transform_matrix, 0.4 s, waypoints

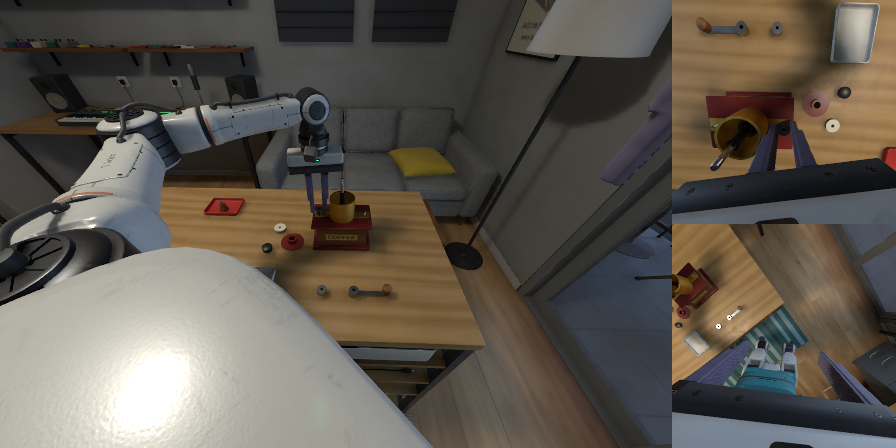R 370 -40 435, 0 0 -100, 0 -100 0, 128. L 433 462 120, 0 0 -100, -82 57 0, 23. Base. Head 47 42. Camera 127 61 506, 51 54 -67, 73 -68 0
right matrix: 1.000 0.000 -0.001 0.370 0.000 -1.000 0.000 -0.040 -0.001 0.000 -1.000 0.435; gripper: 0.128
left matrix: -0.572 -0.820 0.003 0.433 -0.820 0.572 -0.001 0.462 -0.001 -0.003 -1.000 0.120; gripper: 0.023
base: 0.000 0.000 0.000
head: 0.821 0.732

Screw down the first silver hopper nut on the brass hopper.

left matrix: -0.807 -0.590 0.002 0.433 -0.590 0.807 -0.002 0.462 -0.001 -0.003 -1.000 0.120; gripper: 0.039
